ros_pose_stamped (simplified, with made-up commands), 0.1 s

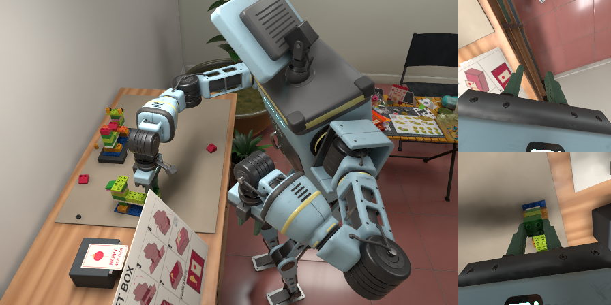R 564 30 121, 2 -1 -100, 50 86 0, 30. L 339 300 204, 0 0 -100, -56 83 0, 40. Base. Camera 564 789 963, -23 -69 -68, -95 31 1
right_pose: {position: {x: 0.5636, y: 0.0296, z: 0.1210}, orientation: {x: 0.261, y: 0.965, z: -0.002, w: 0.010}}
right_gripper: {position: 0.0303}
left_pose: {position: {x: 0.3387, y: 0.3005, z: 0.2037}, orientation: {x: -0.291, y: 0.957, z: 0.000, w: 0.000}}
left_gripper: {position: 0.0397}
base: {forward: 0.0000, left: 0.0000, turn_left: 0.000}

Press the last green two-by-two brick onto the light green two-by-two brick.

right_pose: {position: {x: 0.5637, y: 0.0295, z: 0.1061}, orientation: {x: 0.261, y: 0.965, z: -0.002, w: 0.005}}
right_gripper: {position: 0.0204}
left_pose: {position: {x: 0.3402, y: 0.3008, z: 0.2032}, orientation: {x: -0.291, y: 0.957, z: 0.001, w: 0.000}}
left_gripper: {position: 0.0391}
base: {forward: 0.0000, left: -0.0002, turn_left: 0.000}
